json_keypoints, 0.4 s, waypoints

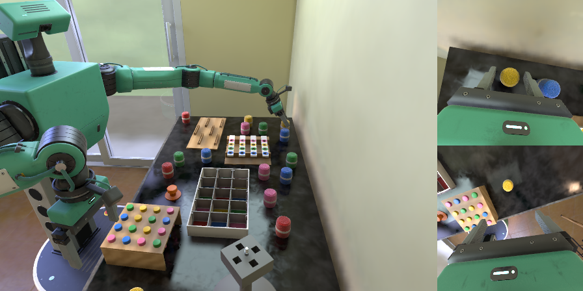R 509 -414 241, 0 0 -100, 0 -100 0, 110. L 833 593 58, 53 8 -85, 17 -98 1, 63. Base. Camera 873 -715 684, -25 82 -51, 96 28 -4
{"right": {"points": [509.0, -414.4, 360.8, 508.7, -349.4, 240.8, 508.7, -479.4, 240.7]}, "left": {"points": [770.2, 583.3, 159.3, 840.6, 552.5, 58.2, 826.1, 634.2, 57.3]}, "base": [0.0, 0.0, 0.000]}

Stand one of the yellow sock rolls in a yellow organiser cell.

{"right": {"points": [509.3, -414.5, 360.8, 509.0, -349.5, 240.8, 509.0, -479.5, 240.7]}, "left": {"points": [770.1, 583.0, 159.7, 838.1, 565.9, 58.5, 828.4, 620.4, 57.9]}}
